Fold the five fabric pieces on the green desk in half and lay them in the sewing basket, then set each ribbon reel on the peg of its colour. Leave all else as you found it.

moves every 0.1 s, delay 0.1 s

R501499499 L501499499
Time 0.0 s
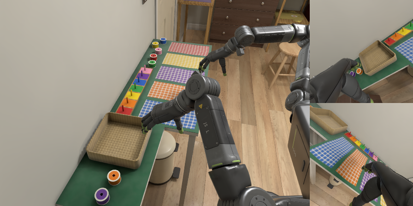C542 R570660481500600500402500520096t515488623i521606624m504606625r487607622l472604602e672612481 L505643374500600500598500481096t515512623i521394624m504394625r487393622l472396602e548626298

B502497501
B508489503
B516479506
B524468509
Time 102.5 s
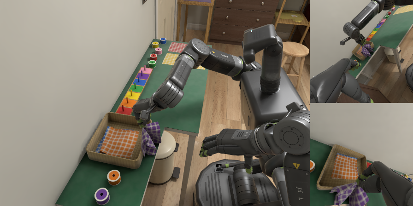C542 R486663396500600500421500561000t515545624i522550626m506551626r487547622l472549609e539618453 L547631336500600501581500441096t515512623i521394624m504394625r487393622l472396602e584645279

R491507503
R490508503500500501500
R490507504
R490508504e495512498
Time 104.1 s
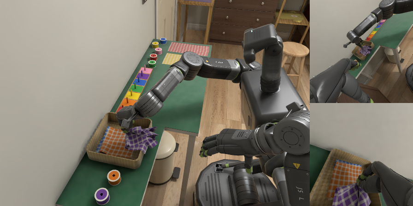C542 R468675400495600501420496559000t515545624i522550626m506551626r487547622l472549609e534631452 L547631336500600501581500441096t515512623i521394624m504394625r487393622l472396602e584645279

R493502502e498509497
R495501502500499502500e498508498
Re499506498
R500499501
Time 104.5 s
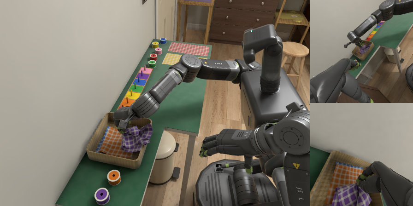C542 R464677401493600501419494558000t515545624i522550626m506551626r487547622l472549609e534634452 L547631336500600501581500441096t515512623i521394624m504394625r487393622l472396602e584645279

hold
hold
hold
hold
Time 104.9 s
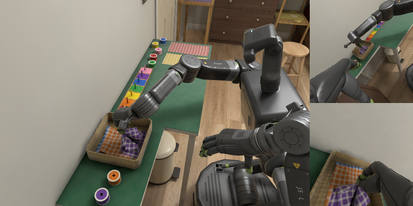C542 R464677401493600501419493558000t515545624i522550626m506551626r487547622l472549609e534634452 L547631336500600501581500441096t515512623i521394624m504394625r487393622l472396602e584645279

R502493501500498500500
R504486501500496499500
R505477501500495499500
R507472501500494499500
R507467501500492499500
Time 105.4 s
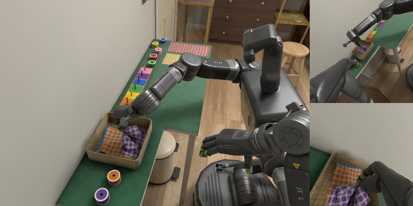C542 R465671401494600501416494553000t515545624i522550626m506551626r487547622l472549609e534630454 L547631336500600501581500441096t515512623i521394624m504394625r487393622l472396602e584645279

R508465501500491498500
R508464500500491498500
R508463501500491498500
R508463501500491498500
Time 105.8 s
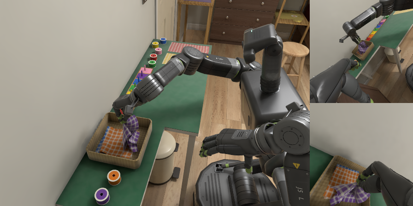C542 R468658400496600501410496543000t514545624i522550626m506551626r487547622l472549609e536624456 L547631336500600501581500441096t515512623i521394624m504394625r487393622l472396602e584645279

R510464502499490498500e506482503
R513467505499489498500e507480511
R517472509500488498500e509478521
R519482513500485499500e505483530
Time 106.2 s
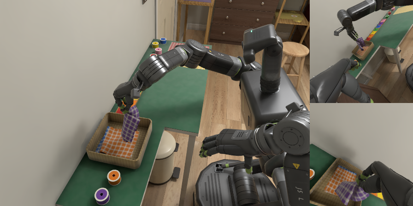C542 R472645401499600500405499530000t514545624i522550626m506551626r487547622l472549609e539616461 L547631335500600501581500441096t515512623i521394624m504394625r487393622l472396602e584645279

R520490514500483500500
R521497517500482500500
R523500519500482500500
R525502521500481499500
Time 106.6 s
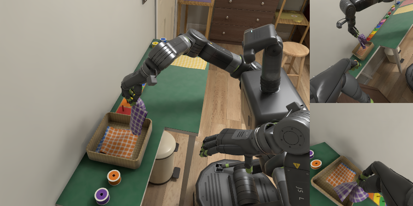C542 R479641406499600500401499510000t514545624i522550626m506552626r487547622l472549609e539614472 L547631336500600501581500441096t515512623i521394624m504394625r487393622l472396602e584645279

R525503520499481499500
R525503520500482499500
R525503521500482500500
R525502521500482500500
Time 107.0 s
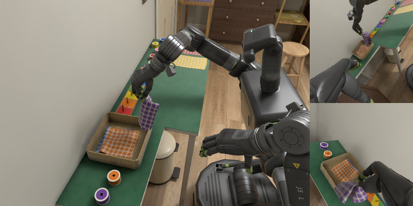C542 R489643415500600500402500482000t514545624i522550626m506552626r487547622l472549609e540618493 L547631336500600501581500441096t515512623i521394624m504394625r487393622l472396602e584645279

R525502521500482500500
R525502520500482499500
R525503520500481499500
R524503520500481499500
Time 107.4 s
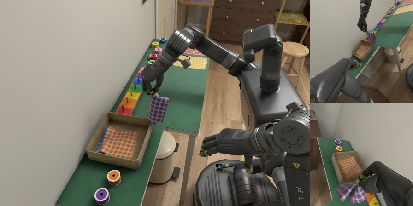C542 R499644423499600500409500458000t514546624i522550626m506552626r487547622l472549609e544624506 L547631336500600501581500441096t515512623i521394624m504394625r487393622l472396602e584645279

R523503520500482500500
R520503517500482500500
R517505515500481499500
R516511515500482499500
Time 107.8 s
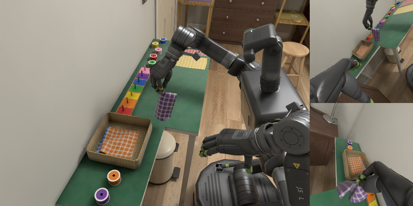C542 R506645429499600500421499439000t514546623i522550626m506553627r487547622l472549609e547628514 L547631336500600501581500441096t515512623i521394624m504394625r487393622l472396602e584645279

R517516516500483500500
R514520514500485500500t508541473
R509520511500486500500
R505518507500488499500
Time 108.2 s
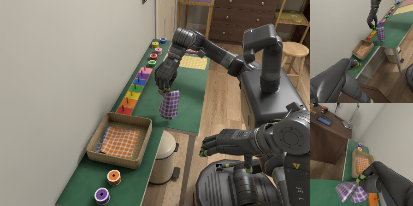C542 R513653435499600500439500421000t514547623i522551626m506553627r487547622l472549609e550638523 L547631336500600501581500441096t515512623i521394624m504394625r487393622l472396602e584645279

R503513505499490499500
R502506503
R501502502500498500500
hold
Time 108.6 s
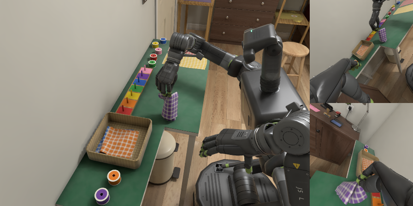C542 R513657437500600499448500415000t514547623i522551626m506553627r487547622l472549609e551642524 L547631336500600501581500441096t515512623i521394624m504394625r487393622l472396602e584645279

hold
hold
hold
hold
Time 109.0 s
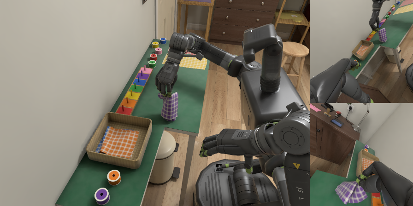C542 R513657437500600500448500414000t514547623i522551626m506553627r487547622l472549609e550642524 L547631336500600501581500441096t515512623i521394624m504394625r487393622l472396602e584645279

hold
R502501504
R503503507
R503506511
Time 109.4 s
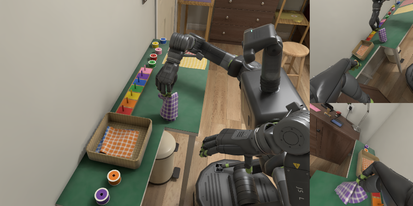C542 R513658437500600500448500414000t514547623i522551626m506553627r487547622l472549609e551642525 L547631335500600501581500441096t515512623i521394624m504394625r487393622l472396602e584645279

R503507513
R504509516
R505509517
R505510518
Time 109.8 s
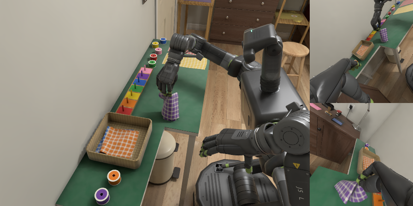C542 R514661442500600500448500415000t514547623i522551626m506553627r487547622l472549609e555646530 L547631336500600501581500441096t515512623i521394624m504394625r487393622l472396602e584645279

R504509518
R504509519
R505509519499500500500
R505509519497500501500
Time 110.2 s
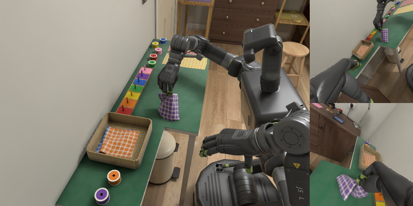C542 R515665449500600500448500414000t514547623i522551626m506553627r487547622l472549609e559648533 L547631336500600501581500441096t515512623i521394624m504394625r487393622l472396602e584645279

R505508519497500501500
R505507520497500501500e522506515
R505507520497500500500e522506514
R504508519497500500500e522506513
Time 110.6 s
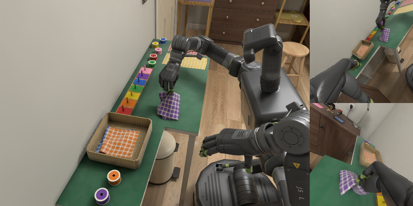C542 R517669457499600496448496415000t514547623i522551626m506553627r487547622l472549609e569652541 L547631336500600501581500441096t515512623i521394624m504394625r487393622l472396602e584645279

R504508519497499500500
R505508519498499501500
R505508520498500501500
R505508519497500501500
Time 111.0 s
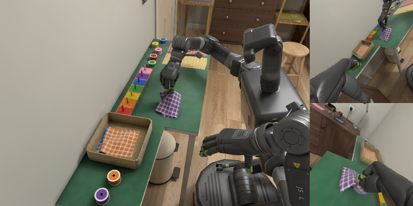C542 R519672464498600492449492414000t514547623i522551626m506553627r487547622l472549609e578655545 L547631336500600501581500441096t515512623i521394624m504394625r487393622l472396602e584645279

R505507519497500500500
R505508519497500500500
R504507519497500501500
R505508519497500501500
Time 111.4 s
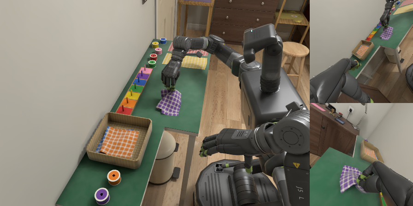C542 R520675470498599488448489415000t514547623i522551626m506553627r487547622l472549609e585656548 L547631336500600501581500441096t515512623i521394624m504394625r487393622l472396602e584645279

R505508519497500501500
R505508519497500500500
R504508519497500500500
R504508519497500501500
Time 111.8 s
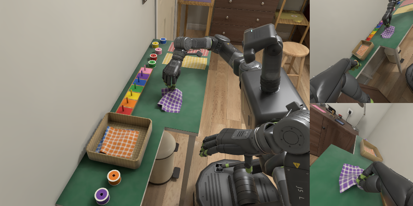C542 R522679479497599484449484416000t514547623i522551626m506553627r487547622l472549609e595657551 L547631336500600501581500441096t515512623i521394624m504394625r487393622l472396602e584645279

R504508519496500501500
R505508519496500501500
R505509519496500501500
R504508519497500501500
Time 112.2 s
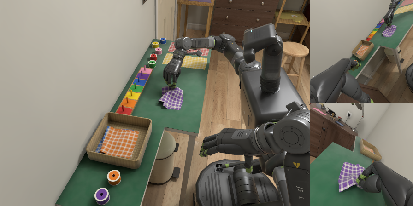C542 R523683486496598479449479417000t514547623i522550626m506553627r487547622l472549609e604656552 L547631336500600501581500441096t515512623i521394624m504394625r487393622l472396602e584645279

R504508519497500500500
R505508518497500500500
R505509518496500501500
R504508517496500501500
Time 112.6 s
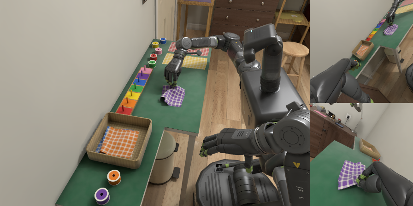C542 R524686492495597475449476417000t514547623i522550626m506554627r487547622l472549609e608655552 L547631336500600500581500441096t515512623i521394624m504394625r487393622l472396602e584645279

R503507516497500501500
R503505512498500500500
R503504509498500500500
R502502505499500500500
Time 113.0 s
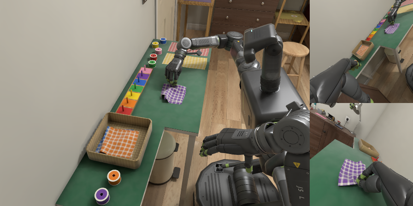C542 R526689499494595470449471419000t514547623i522550626m506554627r487547622l472549609e613653552 L547631336500600500581500441096t515512623i521394624m504394625r487393622l472396602e584645279

hold
hold
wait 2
R500499499
R499499499
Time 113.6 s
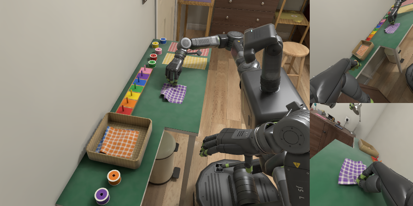C542 R526690500494595470449471419000t514547623i522550626m506554627r487547622l472549609e613653552 L547631336500600500581500441096t515512623i521394624m504394625r487393622l472396602e584645279

hold
hold
hold
Rt506534478i496479489m499487492r500504501l499503501
Rt503507495i499502500m498505498r499517502l497516503
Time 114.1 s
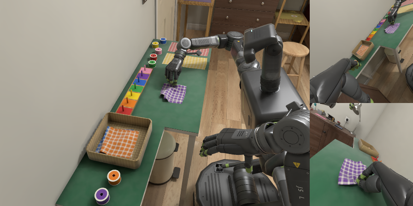C542 R526690500494595470449471419000t514547623i522550626m505554627r487548622l472549609e613653552 L547631336500600500581500441096t515512623i521394624m504394625r487393622l472396602e584645279

Rt501473502i499526501m499526500r499533501l500527503
Rt502460502i501534501m500527499r500530500l501529500
Rt502459502i500528499m500522499r502518498l503522497
R501500499t500479499i499515498m500512498r501511498l501514497
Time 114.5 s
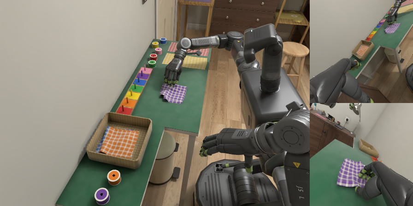C542 R525690500494595470449471419052t515514625i522581626m504582626r487581623l471582611e613653552 L547631336500600500581500441096t515512623i521394624m504394625r487393622l472396602e584645279

Rt500492500m500506500l501508498
Ri499503500
hold
Rt500501500
hold
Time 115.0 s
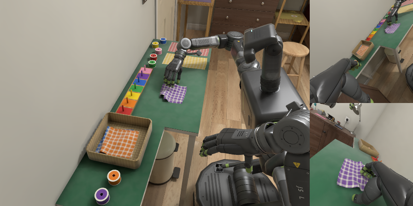C542 R526690499494595470449471419066t515506625i521587626m504588626r487588621l472590609e613653552 L547631336500600500581500441096t515512623i521394624m504394625r487393622l472396602e584645279

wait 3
R500497500501499500500
R500493500502499500500
R500489500504497500500
R501485500506496500500
R500483498507495500500
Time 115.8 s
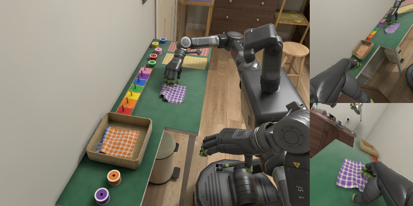C542 R526687500495596473452474416066t515506625i521587626m504588626r487588621l472590609e611654552 L547631336500600500581500441096t515512623i521394624m504394625r487393622l472396602e584645279

R499481494508494500500
R498483488509493500500
R497487483509492500500
R496492480508492499500e472503497
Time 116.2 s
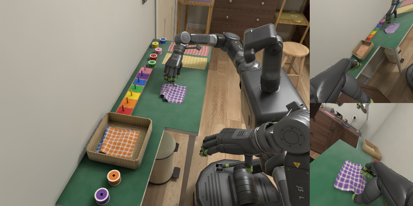C542 R525681497497599484459484410066t515506625i521587626m504588626r487588621l472590609e603656552 L547631336500600500581500441096t515512623i521394624m504394625r487393622l472396602e584645279

R496495479507492499500
R496497479506493499500
R497498479505493499500
R497498480505494500500
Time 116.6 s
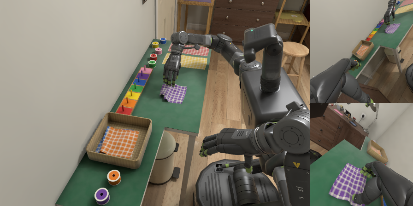C542 R523679489499600493468493405066t515506625i521587626m504588626r487588621l472590609e592657550 L547631336500600500581500441096t515512623i521394624m504394625r487393622l472396602e584645279

R497498481505494500500
R498498484504495500500
R498498487503496500500
R500498492502498500500
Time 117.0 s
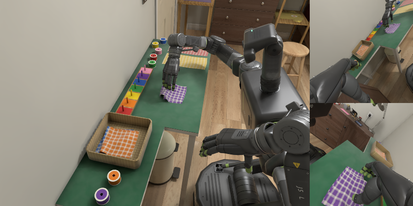C542 R522679482500600499476499403066t515506625i521587626m504588626r487588621l472590609e584657547 L547631336500600500581500441096t515512623i521394624m504394625r487393622l472396602e584645279

R500499496
hold
R501499500
hold
